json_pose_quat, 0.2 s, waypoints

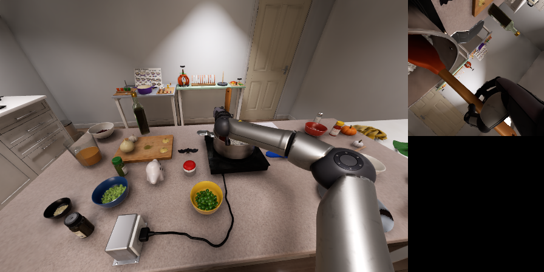R 710 -177 1180, 67 -72 -18, 73 68 -1, 7, tips 14 25 91, 15 52 91, 5 38 53, -8 37 47. Base. Head -6 35. Camera 139 -10 1465, 81 -8 -58, -10 -99 0
{"arm": {"position": [0.710, -0.177, 1.180], "rotation": [0.587, 0.304, 0.705, -0.259], "gripper": 0.007, "thumb": [0.014, 0.025, 0.091], "index": [0.015, 0.052, 0.091], "middle": [0.005, 0.038, 0.053], "ring": [-0.008, 0.037, 0.047]}, "base": [0.000, 0.000, 0.000], "head": [-0.100, 0.617]}

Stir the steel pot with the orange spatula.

{"arm": {"position": [0.747, -0.201, 1.180], "rotation": [0.587, 0.304, 0.705, -0.257], "gripper": 0.000, "thumb": [0.017, 0.048, 0.076], "index": [0.020, 0.029, 0.075]}}
